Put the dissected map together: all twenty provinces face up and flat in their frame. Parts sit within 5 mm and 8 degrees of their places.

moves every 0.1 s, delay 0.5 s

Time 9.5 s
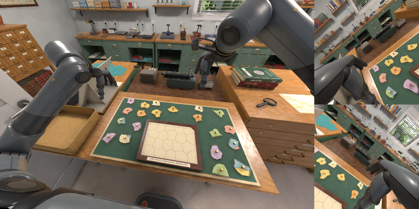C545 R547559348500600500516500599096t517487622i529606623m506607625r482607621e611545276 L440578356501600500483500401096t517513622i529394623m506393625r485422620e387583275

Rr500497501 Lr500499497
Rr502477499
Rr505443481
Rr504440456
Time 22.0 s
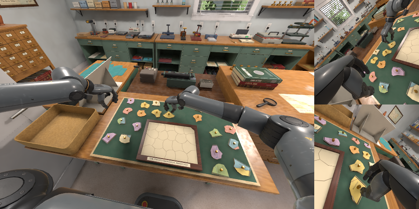C545 R523639372500600501422500563023t517528623i525567624m506568624r487540567e594569288 L438599351500600500445500417037t517480624i526426625m506427624r487460567e380525258

R501505500t500507500i500495500m500495500
R501510500
R501514500i500495500m500495500
R500513500t500505500i500495500m500495500
R500509500t500505500i500495500m500495500
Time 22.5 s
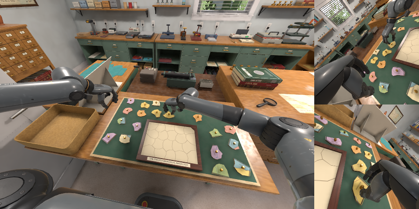C545 R523641371500600501422500563027t517525624i525568625m506569624r487540567e594570288 L438599351500600500445500417037t517480624i526426625m506427624r487460567e380525257

R500505500t500505500i500495500m500495500
Rt500506500i500495500m500495500
Rt500506500i500495500m500495500
Rt500502499i500499499m500499499
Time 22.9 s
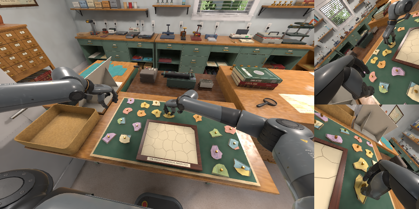C545 R523645371500600500422500563015t517532624i525563625m506563624r487540567e593572288 L438599351500600500445500417037t517480624i526426625m506427624r487460567e380525257

Rt501506497i500498498m500498498r500500499
Rt501511496i500496498m500496498r500500497
Rt502513495i500494498m500494497
Rr500500497
